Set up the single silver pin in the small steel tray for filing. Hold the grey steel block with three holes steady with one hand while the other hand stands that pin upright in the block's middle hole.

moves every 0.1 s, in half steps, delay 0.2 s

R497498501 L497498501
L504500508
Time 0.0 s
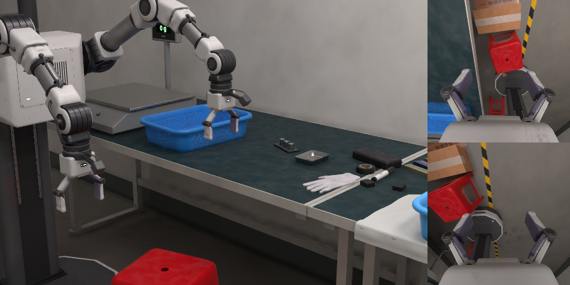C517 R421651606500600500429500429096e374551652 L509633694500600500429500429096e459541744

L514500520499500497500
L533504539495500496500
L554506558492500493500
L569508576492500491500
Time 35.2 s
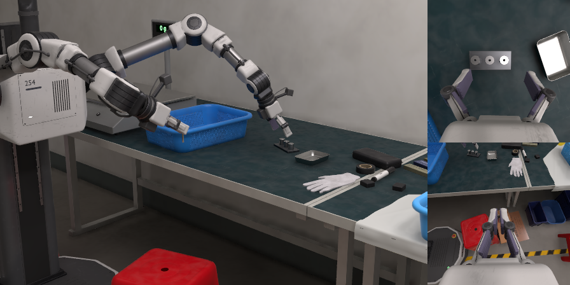C517 R481616655562554557568500427004e386564668 L565662805543589516537499407096e484570829

hold
R496498501
hold
hold
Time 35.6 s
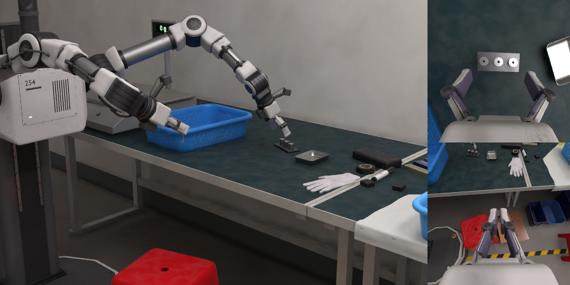C517 R481616655562554557568500427004e386564668 L565662807544588518538500408096e484571831

L499502502
L503510505
L508520507
L512528508
L515532507
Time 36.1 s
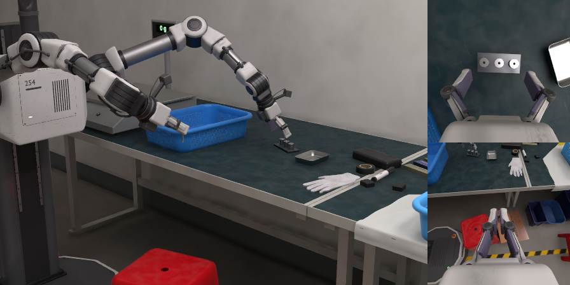C517 R481616655562554557568500427004e386564668 L566664807543588518539500408096e485571831

L513530506
L511526506
L508520507
L505514504
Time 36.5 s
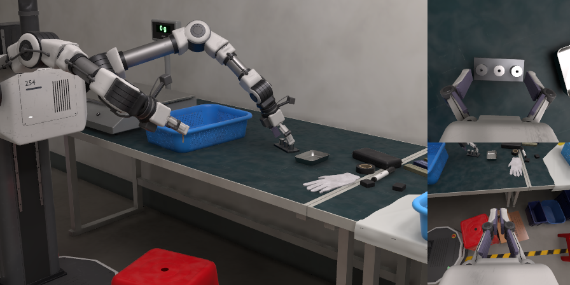C517 R481616655562554557568500427004e386564668 L569671809543588518539500408096e487575825

L501508503
hold
hold
L496496501500500500460
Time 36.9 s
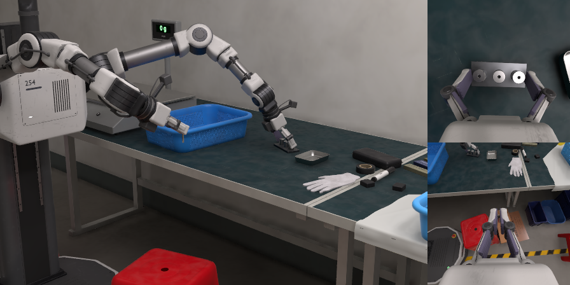C517 R481616655562554557568500427004e386564668 L571674809543588518539500408096e489577823

L496496501500500500460
L497496501500500500460
L497498503500500500490
L497496501500500500490
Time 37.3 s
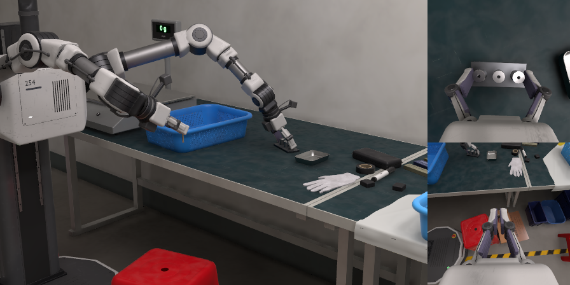C517 R481616655562554557568500427004e386564668 L571674809543588518539500408089e489577822

L496492501500500500490
L496486501
L496470501
L496454501
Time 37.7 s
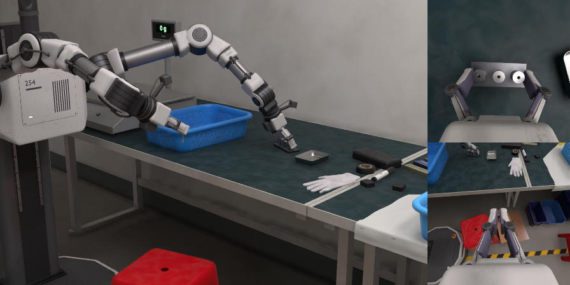C517 R481616655562554557568500427004e386564668 L571674810543589518539500408089e489577823

L494444500
L494442498
L494454498
L496468501
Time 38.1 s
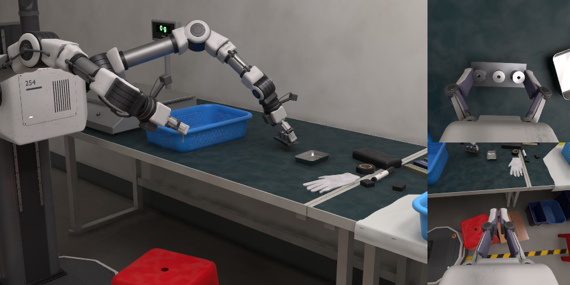C517 R481616655562554557568500427004e386564668 L571666810543588518538500408089e487574826

L496482501
hold
hold
L496494501
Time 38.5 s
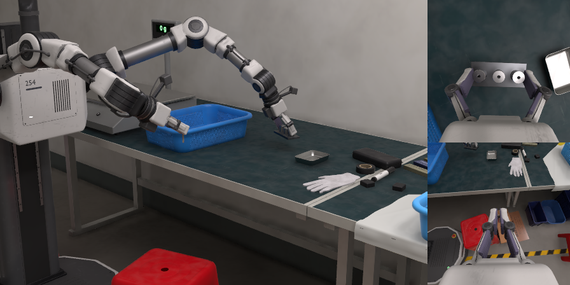C517 R481616655562554557568500427004e386564668 L571661809543589518538500408089e485572828

L494494498
L489490488501506498500
L482486471501512498500
L475478443500520500500
L469472418500528500500
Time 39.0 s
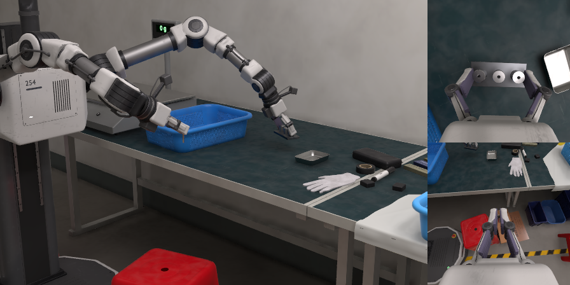C517 R481616655562554557568500427004e386564668 L570661807544588516535500406089e485570828

L466470400500534500500
L469470392500538500500
L474472390500540500500
L476472390500540500500
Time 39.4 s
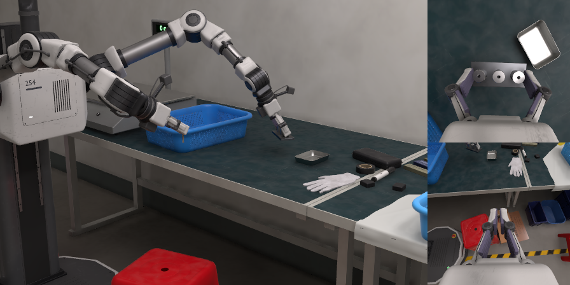C517 R481616655562554557568500427004e386564668 L565657790546588508517500401089e484565824

L472474389500538500500
L469474390498538499500
L463474390498538499500
L461474392498540499500
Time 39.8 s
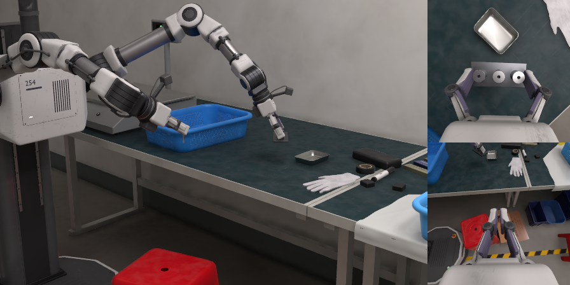C517 R481616655562554557568500427004e386564668 L560652765547588494486501401089e483557807

L458474393500540500500
L456474394500540500500
L449474394499538502500
L446476397497538501500
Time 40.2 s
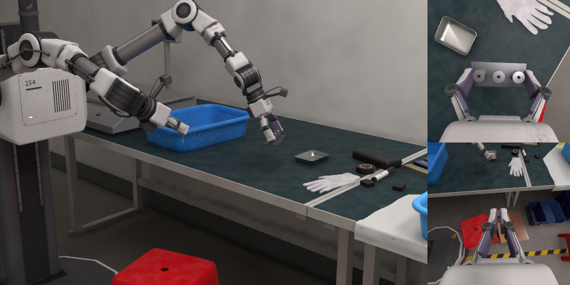C517 R481616655562554557568500427004e386563669 L552648743543588482459501409089e479551792

L442476398498540499500
L441476400498540499500
L438474401498540499500
L436474402498538499500
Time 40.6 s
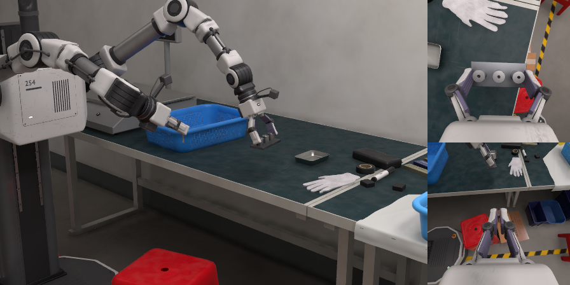C517 R481616655562554557568500427004e386563669 L543645724537589472439501421089e475548782

L431474405498538499500
L428474408497540501500
L426474412497540501500
L424474411497540501500
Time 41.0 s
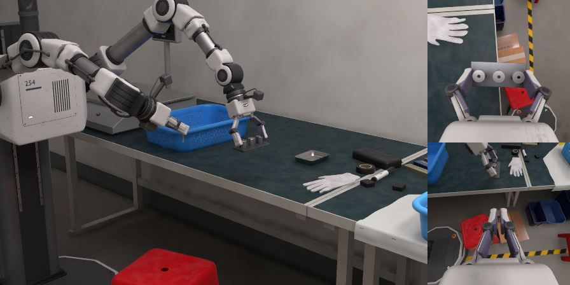C517 R481616654562554557568500427004e386563669 L528640702527589463418501442089e466545766

L421474414498540499500
L418474417498540499500
R499498504 L415472421498538499500
R501498509 L414472424499538502500
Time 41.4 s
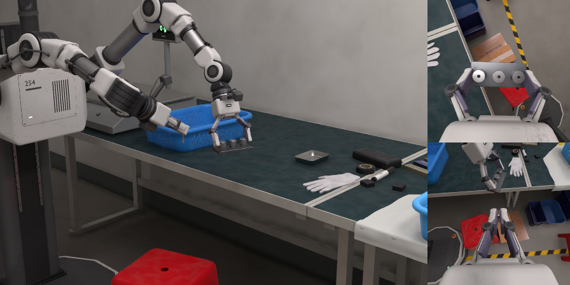C517 R481616654562554557568500427004e386563669 L513636685516589456406501467089e456543754

R508498515500498500500 L419476428499536502500
R514500520 L426480433497530501500
R520500523 L438486439497522501500
R520500523 L450490447497516501500
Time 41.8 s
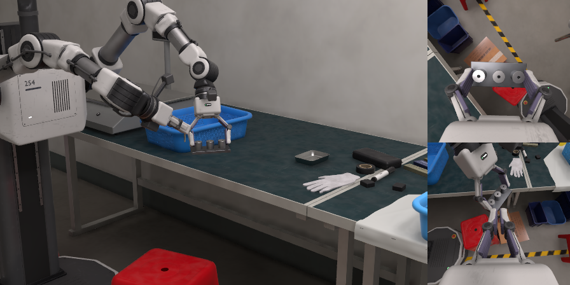C517 R483616656561554558569500427004e387564669 L498633672506589455401501488089e449543747

R513498519 L466492463497512501500
R508498513 L476494477
hold
L494494498
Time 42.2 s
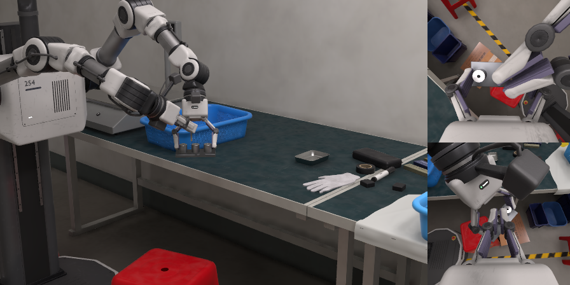C517 R487616660561554558569500427004e389567671 L490632662500589454400500499089e443545740

R495498503
hold
hold
hold
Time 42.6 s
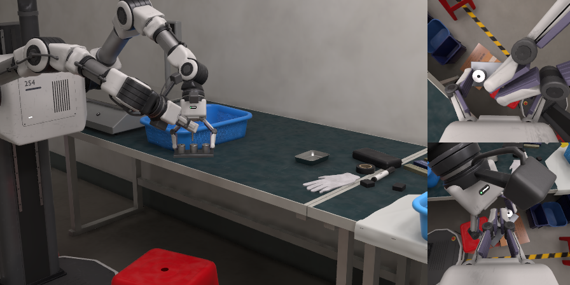C517 R487616660561554558569500427004e389567672 L489632661500588453400500499089e442546739

R497502501498500499500
R499506502
R499510502
R499510504
R497510503
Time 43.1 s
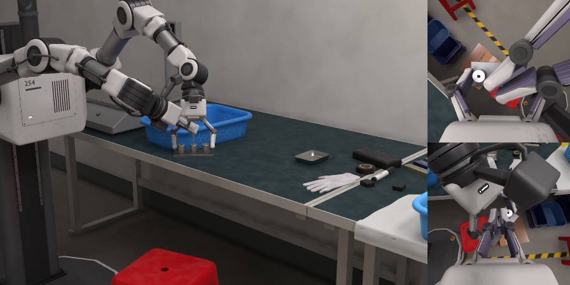C517 R488617660561555557569500427004e390568672 L489632661500588453400500499089e442546739

R497510503
R496510501
R496510501
R495508503
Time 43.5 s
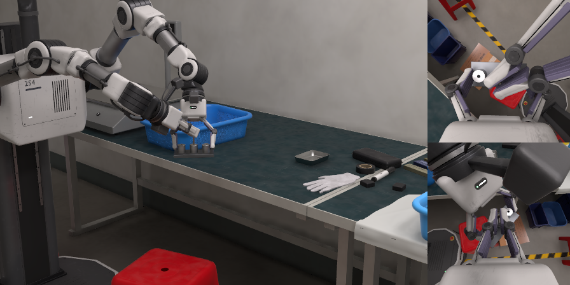C517 R488620660561555557569499427004e390569671 L489632661500588453400500499089e442546739

R495510503
R495510503499500502500
R495510503
R495510503
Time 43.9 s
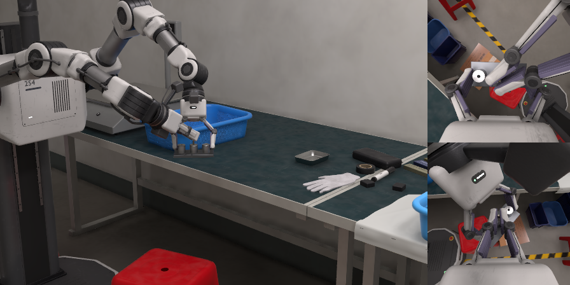C517 R488623660561555557569500427004e391570671 L489632661500588453400500499089e442546739

R495510503
hold
hold
hold
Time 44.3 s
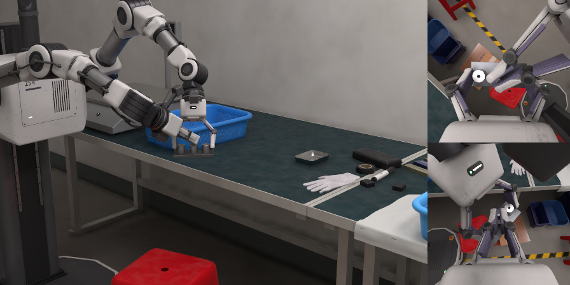C517 R488625660561555557569500427004e391571671 L489632661500588453400500499089e442546739

R495498503500500500510
hold
hold
R497498501
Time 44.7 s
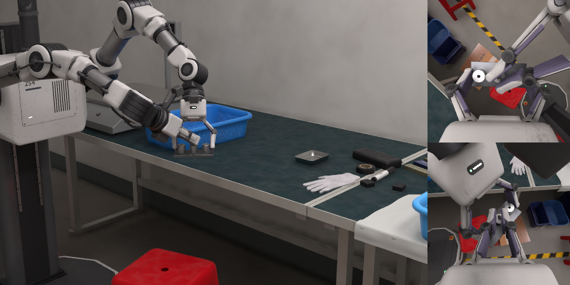C517 R488625660561555557568500427016e391571671 L489632661500588453400500499089e442546739

R494496500500500500506
R489492496
R481482487 L500494506
R472474478 L504494514500496500500
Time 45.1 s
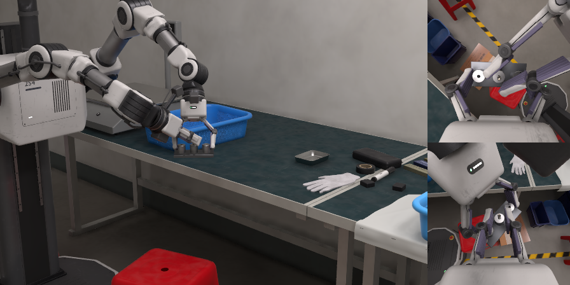C517 R488625660561555557568500427022e391571671 L489632661500588453400500499089e442546739

R462468470497502501540 L519496530500488500500
R451462462494508504540 L542498552501478498500
R448460455492516510540 L563502570501472498500
R445460452489520515539 L574508580500466500500
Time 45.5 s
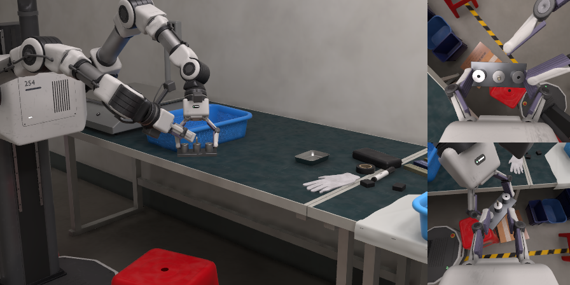C517 R480619653562556555566500425057e386563669 L494632666504588453400500491089e444544742

R450466456489520515500 L582514583500462500500
R462474468490516511500 L584516583501460498500
R479486482496510507500 L582516583501462498500
R490494492497504503500 L580516588501462498500
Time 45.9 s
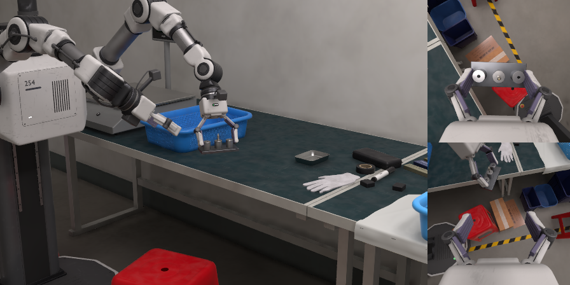C517 R471612644563565542556500417096e378551670 L510635682516588456406500466089e455543753

L577516591503460499500
L574516595503460499500
R495496503 L569514595501460498500
L567514596501460498500
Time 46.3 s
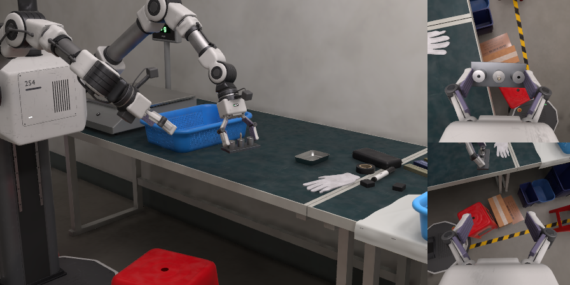C517 R470612643563567540554500416096e378550670 L525639698525588461416500445089e462544762

L563514600501460498500
L558514602503460499500
L553514605503462499500
L553512606501462498500
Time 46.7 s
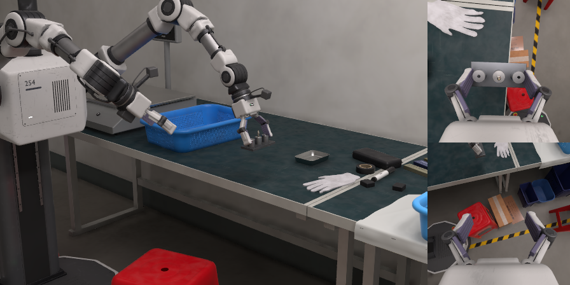C517 R470611643563567540555499416096e378550670 L539643718535588469434500424089e471546775

L550512608501460498500
L546512608501460498500
L541514611503460499500
L537514614503460499500
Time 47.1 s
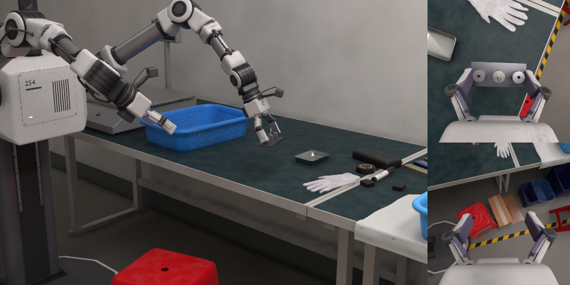C517 R470612643563567540555499416096e378550670 L552648742543588481460499408089e479551793

L533514615503460499500
L530514616501460498500
L526514616501462498500
L521514619502460501500
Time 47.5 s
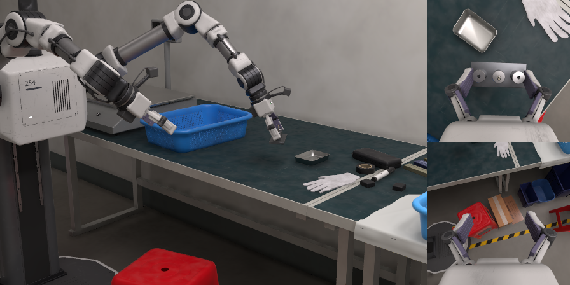C517 R470612643563567540555499416096e378550670 L559652762546588492483500401089e482555804

L518516620502460501500
L517518618503460499500
L520522615503460499500
L525528608503462499500
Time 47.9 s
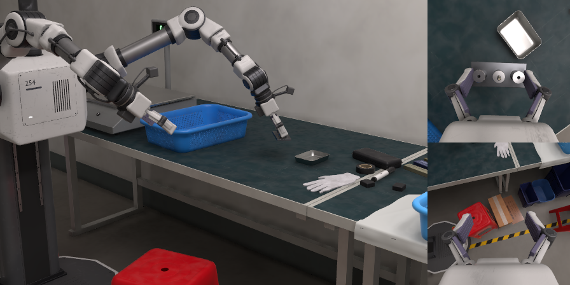C517 R470612643563567540555499416096e378550670 L564656786546589504510499401089e484562819

L524538591503468499500
L518546565503476499500
L510546539501484498500
L502540518
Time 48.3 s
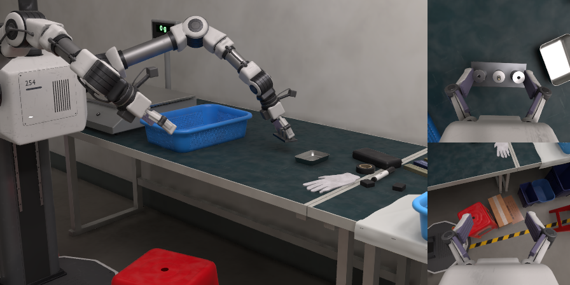C517 R470611644563567540555499416096e378550670 L570664806544589516534500406089e486571827

L498528506
L496518501
R496498501 L494508500
L494500500
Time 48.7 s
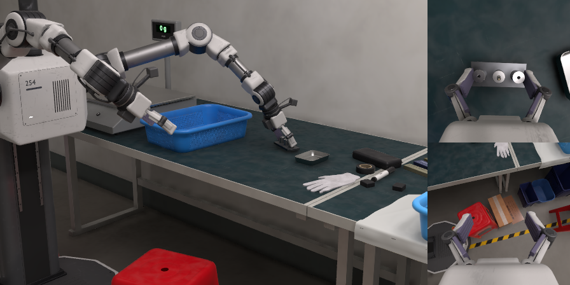C517 R470612643563567540555499416096e378550670 L571674810543588518538500408089e489577823

L496496501
L496496501
hold
hold
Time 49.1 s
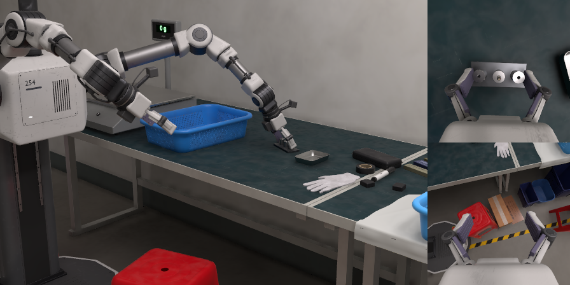C517 R470611643563567540555499416096e378550670 L571674810543588518538500408089e489577823

hold
L496494501
hold
hold
hold
L496496501500500500510
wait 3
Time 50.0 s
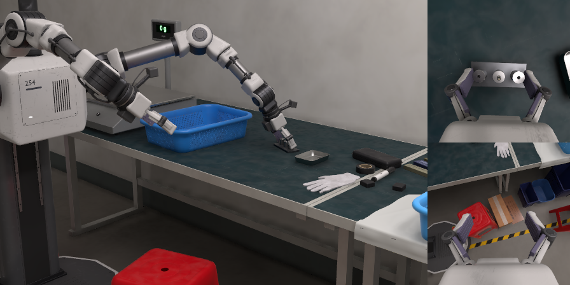C517 R470612643563567540555499416096e378550670 L571674810543588518538500408094e489577823

hold
L494494498
L491488497
L483472494
L475456492
L468438489
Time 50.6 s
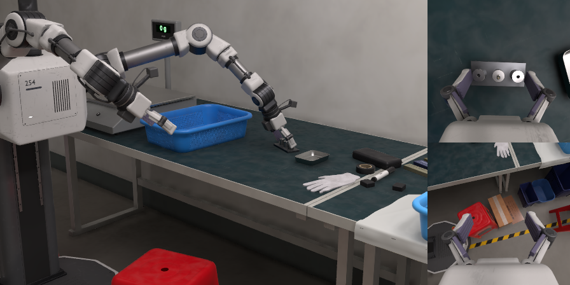C517 R470612643563567540555499416096e378550670 L570674809543588518538500408096e489577823

L462428487
L458422486
L458422486
L466436488502498501500
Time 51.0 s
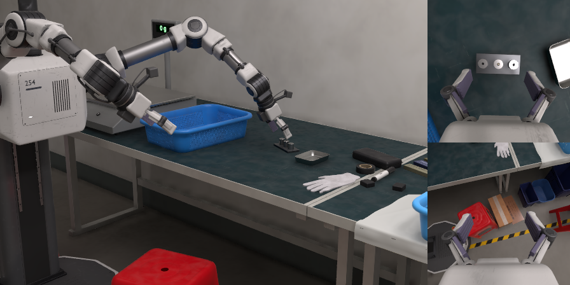C517 R470612643563567540555500416096e378550669 L564661807544588518538500407096e483569834

L477458492
L487478496
hold
hold
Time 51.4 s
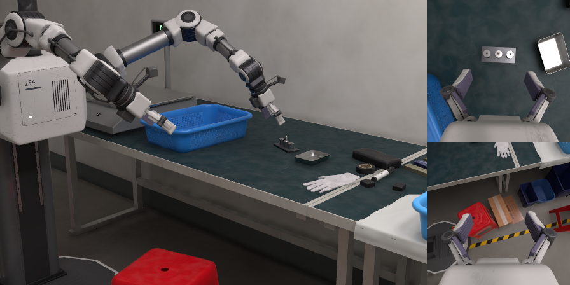C517 R470611643563567540555499416096e378550669 L559650804544588518539500408096e479566838

hold
hold
hold
hold
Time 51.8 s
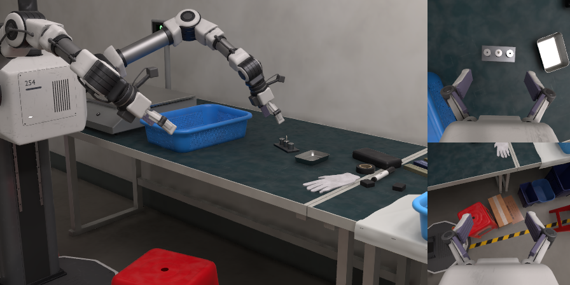C517 R470612643563567540555499416096e378550670 L558649804543588519539500408096e479566839

hold
hold
hold
hold
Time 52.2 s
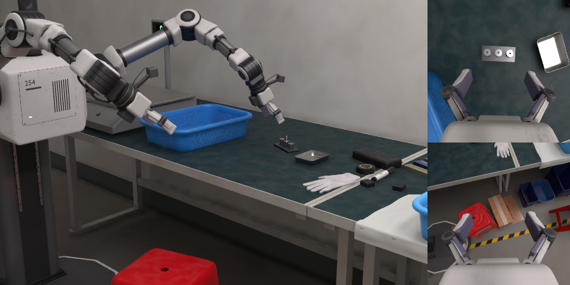C517 R470612643563567540555499416096e378550670 L558649804543588519539500408096e479566839

done
